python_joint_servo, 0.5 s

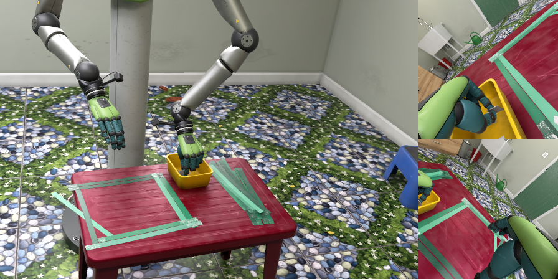R joints 11 10 -57 84 16 -37 -1, 380 111 660, 7 12 -99, 56 81 14, 96, tips 15 -13 123, 21 104 125, 4 106 125, -12 107 122, -28 103 103. L joints -4 39 -66 78 144 63 -47, 256 332 518, 11 9 -99, -76 -63 -14, 0, tips 15 -36 124, 17 -50 125, 7 -43 69, -10 -41 61, -21 -40 55. Camera 1604 680 1397, -87 -18 -47, -26 96 11
right.servo_j([0.197, 0.170, -1.003, 1.468, 0.284, -0.651, -0.022])
right.gripper.move(0.096)
right.move_thumb(0.015, -0.013, 0.123)
right.move_index(0.021, 0.104, 0.125)
right.move_middle(0.004, 0.106, 0.125)
right.move_ring(-0.012, 0.107, 0.122)
right.move_little(-0.028, 0.103, 0.103)
left.servo_j([-0.073, 0.680, -1.160, 1.360, 2.514, 1.096, -0.821])
left.gripper.move(0.000)
left.move_thumb(0.015, -0.036, 0.124)
left.move_index(0.017, -0.050, 0.125)
left.move_middle(0.007, -0.043, 0.069)
left.move_ring(-0.010, -0.041, 0.061)
left.move_little(-0.021, -0.040, 0.055)

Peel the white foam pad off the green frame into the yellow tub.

right.move_thumb(0.015, -0.012, 0.123)
right.move_index(0.021, 0.106, 0.125)
right.move_middle(0.004, 0.107, 0.126)
right.move_little(-0.028, 0.105, 0.102)
left.servo_j([-0.071, 0.669, -1.163, 1.337, 2.550, 1.045, -0.837])
left.gripper.move(0.001)
left.move_thumb(0.015, -0.038, 0.123)
left.move_index(0.017, -0.048, 0.124)
left.move_ring(-0.010, -0.040, 0.061)
